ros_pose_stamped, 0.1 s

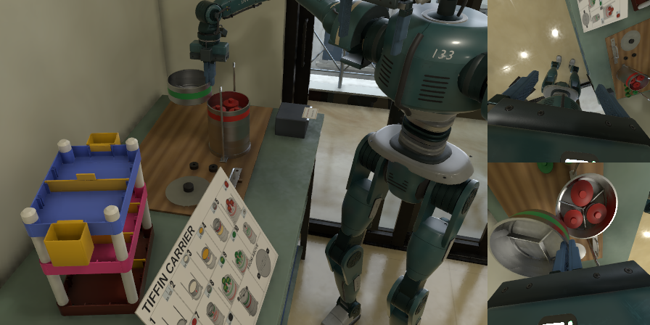R 308 -557 272, 9 6 -99, -60 80 -1, 3. L 352 16 586, 0 0 -100, 0 -100 0, 110. Base. Camera 1080 488 916, -53 -61 -60, -75 66 -1
right_pose: {position: {x: 0.3082, y: -0.5569, z: 0.2720}, orientation: {x: -0.314, y: 0.948, z: 0.013, w: 0.050}}
right_gripper: {position: 0.0034}
left_pose: {position: {x: 0.3522, y: 0.0160, z: 0.5864}, orientation: {x: 1.000, y: 0.000, z: -0.001, w: 0.000}}
left_gripper: {position: 0.1100}
base: {forward: 0.0000, left: 0.0000, turn_left: 0.000}

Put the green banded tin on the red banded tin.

right_pose: {position: {x: 0.2794, y: -0.5596, z: 0.2750}, orientation: {x: -0.315, y: 0.948, z: 0.013, w: 0.050}}
right_gripper: {position: 0.0000}
left_pose: {position: {x: 0.3522, y: 0.0162, z: 0.5863}, orientation: {x: 1.000, y: 0.000, z: 0.000, w: 0.000}}
base: {forward: -0.0001, left: 0.0001, turn_left: 0.000}
